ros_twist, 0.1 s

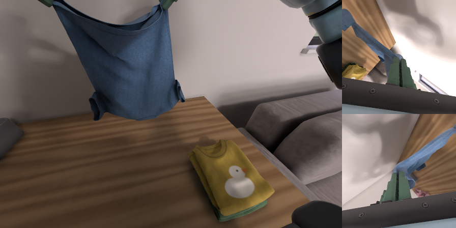R 624 -117 1209, 45 64 -62, -49 -40 -78, 2. L 628 134 1209, 47 -63 -62, 49 -40 78, 2. Base. Head -16 38. Camera 243 -23 1165, 76 -21 -62, -27 -96 0

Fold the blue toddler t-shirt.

right_twist: {linear: {x: 0.000, y: 0.000, z: 0.000}, angular: {x: 0.00, y: 0.00, z: 0.00}}
right_gripper: {position: 0.001}
left_twist: {linear: {x: 0.000, y: 0.000, z: 0.000}, angular: {x: 0.00, y: 0.00, z: 0.00}}
left_gripper: {position: 0.001}
cmd_vel: {linear: {x: 0.000, y: 0.000}, angular: {z: 0.00}}
head: {pan: 0.00, tilt: 0.00}
